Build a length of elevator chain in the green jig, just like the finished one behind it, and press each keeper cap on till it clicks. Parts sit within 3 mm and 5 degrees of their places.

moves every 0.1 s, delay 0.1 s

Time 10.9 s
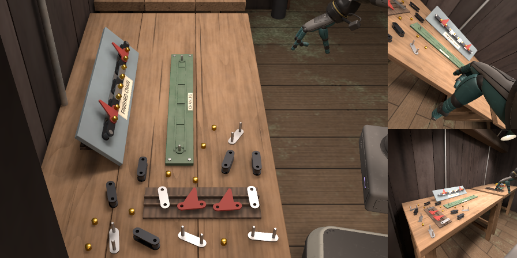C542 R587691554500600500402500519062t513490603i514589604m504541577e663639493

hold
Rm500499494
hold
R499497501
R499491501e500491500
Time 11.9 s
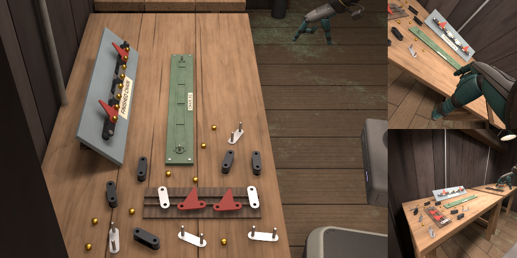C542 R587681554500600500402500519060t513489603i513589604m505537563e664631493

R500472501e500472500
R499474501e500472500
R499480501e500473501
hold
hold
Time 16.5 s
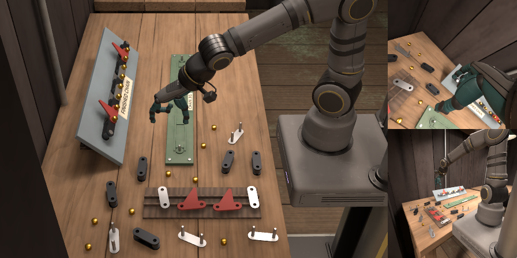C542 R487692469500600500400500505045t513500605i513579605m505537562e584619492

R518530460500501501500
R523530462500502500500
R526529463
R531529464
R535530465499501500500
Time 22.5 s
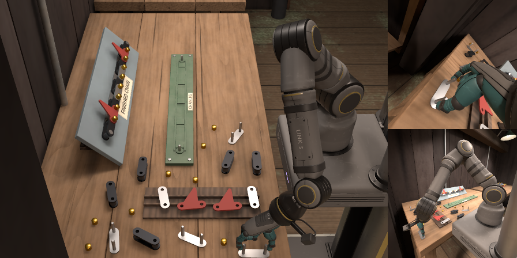C542 R536737415500600500400500502037t513504604i513571605m505537558e555634472

hold
R499487502
R497475506500503499500
R492468518499509498500
R486469532499516496500
R479478547499522495500
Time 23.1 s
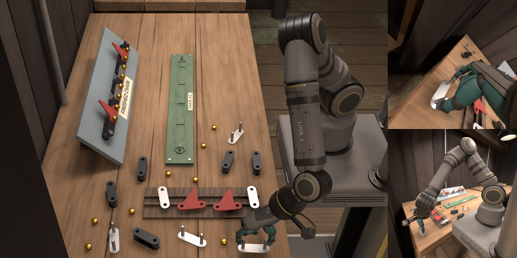C542 R535730417501600500400501507037t513504604i513571605m505537556e560629478

R474486557499525494500e520483531
R472494564499526494500
R471497567498526494500
R471499567497526494500
R471499568497526494500
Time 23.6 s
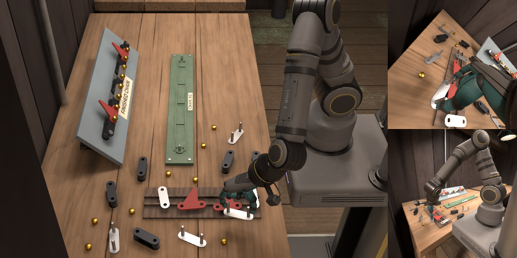C542 R526726438508600496407509537037t513504604i513571605m505537556e567624487

R471499568497526494500
R471499568497526495500
R471500567496526495500
R472500567496526496500
R472500567495526496500
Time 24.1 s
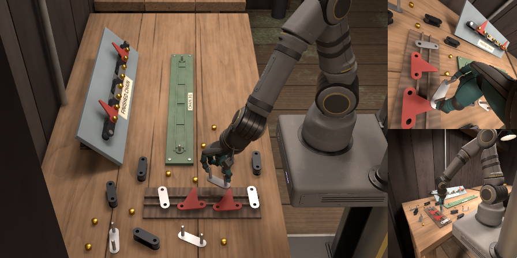C542 R515725465513598487428518567037t513504604i512571605m505537556e572621493

R472499568495526496500e489504521
R472499568495526497500e486506524
R472500568495526497500
R472500568495526498500
R473501567494526498500
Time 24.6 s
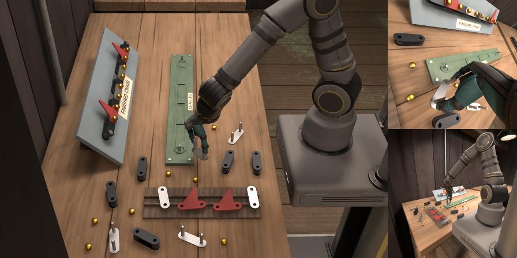C542 R502725494511596474461528588037t513504604i512571605m505537556e567624504

R474503564494526499500
R477506558494525499500
R482508546495522499500
R488508533496517500500
R493506518498511500500
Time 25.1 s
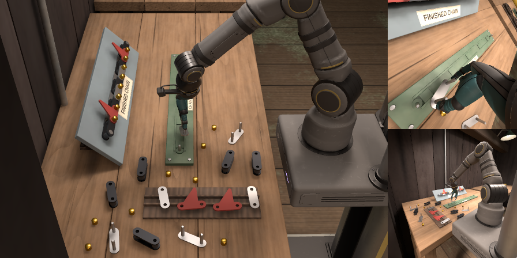C542 R493727515503593464490536593037t513504604i512571605m505537556e561628512

R497503508
hold
hold
hold
hold
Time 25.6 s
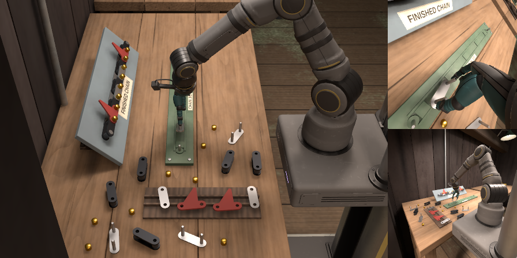C542 R491729520500593463499537593037t513504604i512571605m505537556e559630514

hold
R500499499
hold
hold
R500503501
R501507502
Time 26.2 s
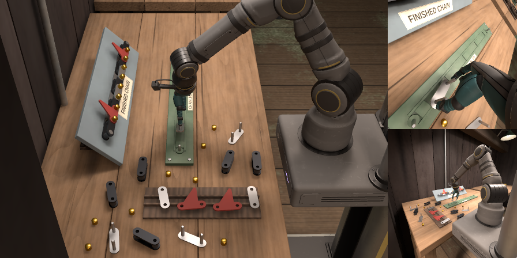C542 R491728520500593463499537593037t513504604i512571605m505537556e559630514

R501509503499499501500
R500508503500499501500
R500505503502500500500
R500503501506500500500e497502499
R500502498511500500500
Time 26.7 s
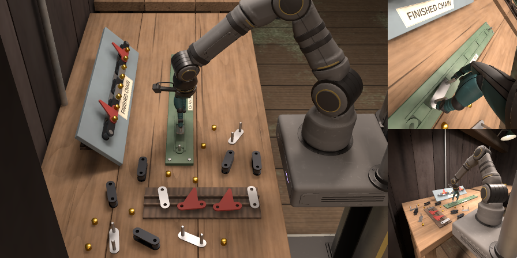C542 R491731521499593463499537593037t513504604i512571605m505537556e558631515

R500503494517500500500
R500504492521500500500
R500504491523500500500
R500504492521500500500
R500503493517500500500
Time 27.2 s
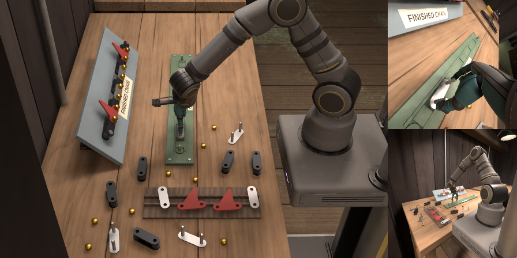C542 R492733519500599487499513599038t513503604i513571605m505537556e554632509

R499502495511500500500
hold
hold
R500500500
hold
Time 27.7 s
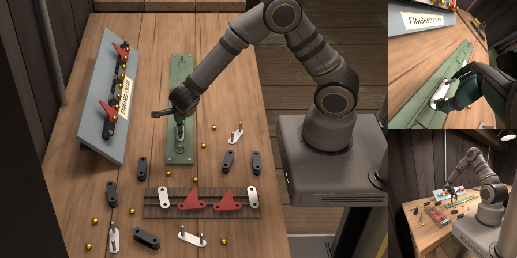C542 R491734518500600500499500600038t513503604i513571605m505537556e551634505

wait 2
Rt500505500i501496500
Rt500502500i500499500
Rt500499500i500501500
Rt500499500i500501500
Rt500498500i500502500
Rt500497500i500502500
Rt500495500i500506500m500500501
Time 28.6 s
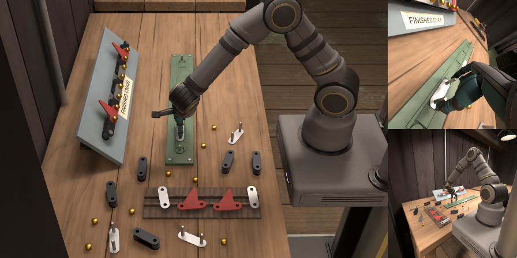C542 R492734518500600500499500600041t513501604i513573605m505537556e551634505

Rt500498500m500500503
Rt500501500m500500504
Rm500500504
R500498500m500500503
R500491499500499500500
